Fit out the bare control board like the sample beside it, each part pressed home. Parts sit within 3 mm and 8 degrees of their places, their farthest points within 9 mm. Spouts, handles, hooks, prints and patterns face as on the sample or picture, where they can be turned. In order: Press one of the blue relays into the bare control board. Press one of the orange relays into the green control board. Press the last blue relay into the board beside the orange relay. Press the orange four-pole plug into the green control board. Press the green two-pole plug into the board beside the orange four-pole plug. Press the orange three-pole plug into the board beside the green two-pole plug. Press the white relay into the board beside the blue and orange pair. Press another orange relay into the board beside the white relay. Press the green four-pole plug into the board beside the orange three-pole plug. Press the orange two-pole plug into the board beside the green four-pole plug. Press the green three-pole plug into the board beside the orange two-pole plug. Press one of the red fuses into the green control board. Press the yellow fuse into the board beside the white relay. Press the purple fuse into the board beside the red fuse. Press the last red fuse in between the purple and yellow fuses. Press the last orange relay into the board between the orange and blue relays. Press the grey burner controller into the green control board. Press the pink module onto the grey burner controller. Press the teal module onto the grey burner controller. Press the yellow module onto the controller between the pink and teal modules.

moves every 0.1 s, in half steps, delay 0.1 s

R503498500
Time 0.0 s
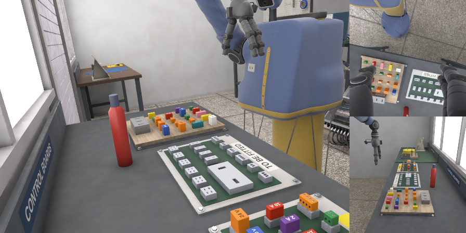C517 R557523508500600500544500410152t500408677i515590678m485590678e522426614

B500502499
B500509498
B501519495
B501528492
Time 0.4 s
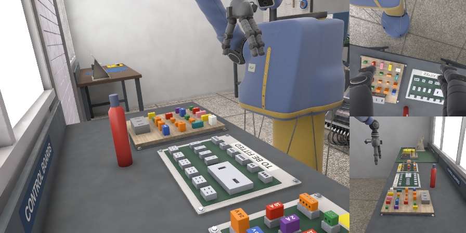C517 R557522507500600499544499410152t500408677i515590678m485590678e522426614

B502537490
B502545488
B503552486
B503559484
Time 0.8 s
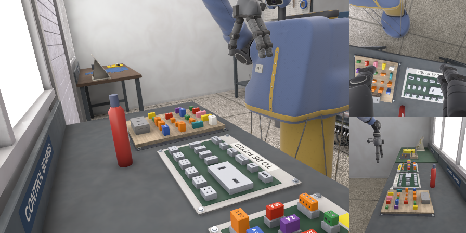C517 R560523494500600500541500409152t500408677i515590678m485590678e528426603

B503564483
B503567482
B503570482
B504572481
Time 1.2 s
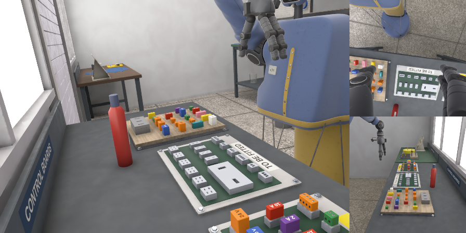C517 R565523473500600500537500407152t500408677i515590678m485590678e538426584

B504573481
B504572481
B503570482
B503565482
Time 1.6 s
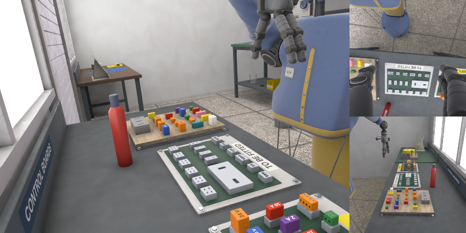C517 R568523449500600500531500405152t500408677i515590678m485590678e548426562

B503561484
B503555485
B503548487
B502541489
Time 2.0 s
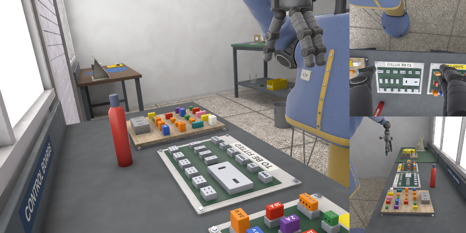C517 R571523430500600500527500404152t500408677i515590678m485590678e555426543

B501533492
B501523494
B501513496
hold
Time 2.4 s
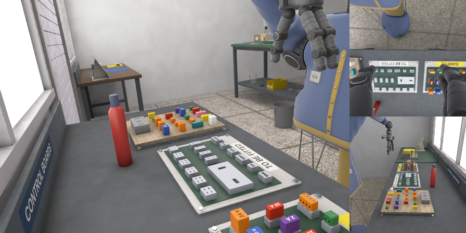C517 R572523420500600500525500403152t500408677i515590678m485590678e559426532

hold
hold
hold
hold
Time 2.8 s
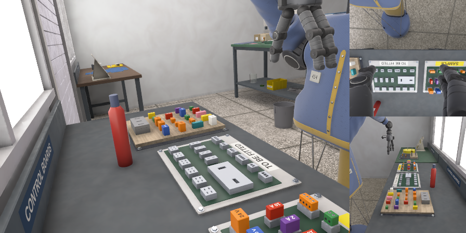C517 R571523421500600500525500403152t500408677i515590678m485590678e559426531

R492502511t500502500i500498500m500498500e507490517
R477504530t500505500i500495500m500495500e513482538
R462502551e498486555
R451504563t500504500i500496500m500496500e481498562
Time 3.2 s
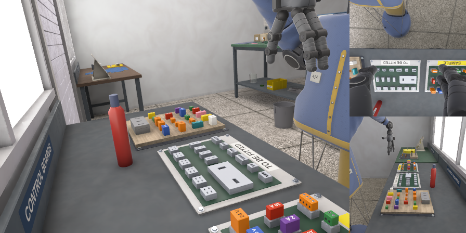C517 R568523424500600500525500403152t500412677i515586679m485586679e561424535

R440508573t500504500i500496500m500496500e471506573
R434512581500498500500i500496500m500496500e472508578
R434510584t500503500e477508579
R434508584t500505502i500496501m500496501e481508577
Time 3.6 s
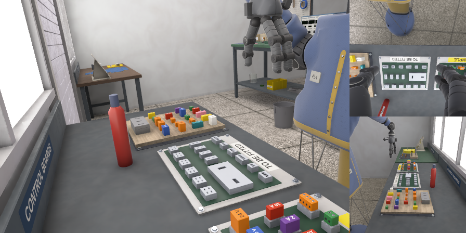C517 R554526441500600499525499403142t500417677i515581679m485581679e556424550

R436510582t500501500i500500499m500500499e485510575
R434510581502498501500t500505501i500495501m500495501e487510571
R436510582t500499498i500501499m500501499e490510571
R433510582t500498499e491512569
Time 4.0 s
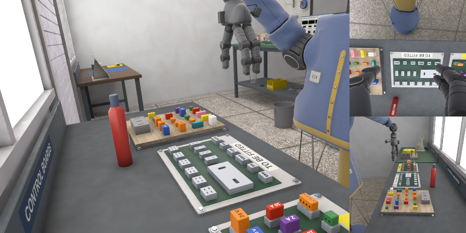C517 R540528458500600499526499404135t500421678i515578679m485578679e553426567

R433510582e494512569
R433510582
R436508582502498501500
R434510584e499514560
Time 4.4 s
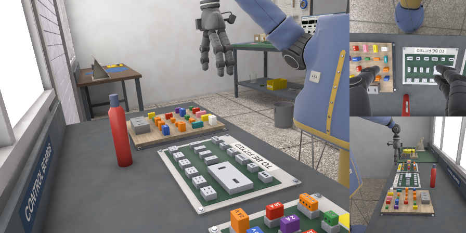C517 R526531476501600499527499404140t500418677i515580678m485580678e551429583

R432510584e502512557
R433508582e500514556
R434508581e499516553
R433510582502498501500e502516550
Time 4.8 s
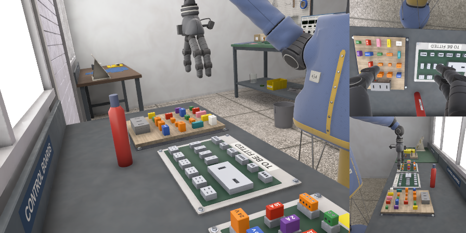C517 R511533494501600499527499404140t500418677i515580678m485580678e551432596

R434510584
R434508584
R435508579502500504500
R437508576e502514533
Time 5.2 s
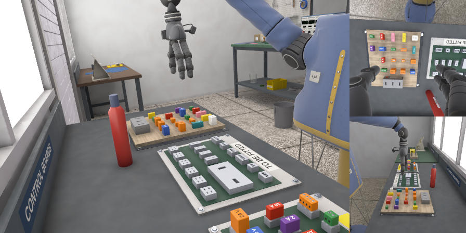C517 R497536512501600499528499404140t500418677i515580678m485580678e551436607

R448506564502498501500e503510524
R461504549502498501500e500508517
R475502532
R485500519
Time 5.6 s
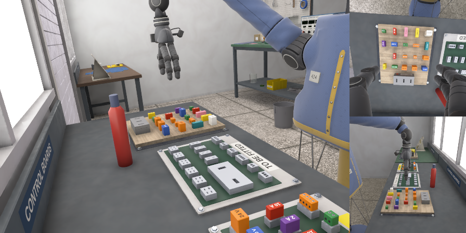C517 R487538525501600499529499404140t500418677i515580678m485580678e552438613

R493498510
hold
hold
hold
hold
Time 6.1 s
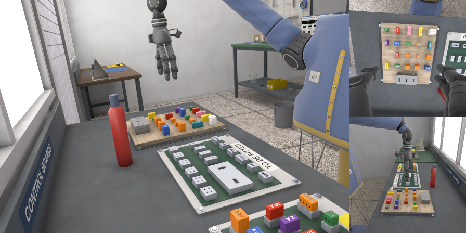C517 R485538527500600500529500404140t500418677i515580678m485580678e552439614

hold
R505496496
R506494495
hold
hold
